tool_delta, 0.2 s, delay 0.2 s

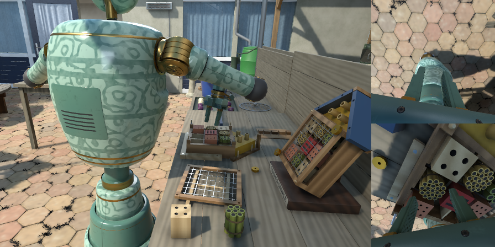R 132 403 1148, -19 97 -16, 65 0 -76, 56. L -458 352 1305, 1 100 0, 98 -1 21, 29. Base. Camera 514, 0 34 94, 100 -1 0

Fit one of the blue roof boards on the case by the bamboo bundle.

R487500451500500500500 L500500500
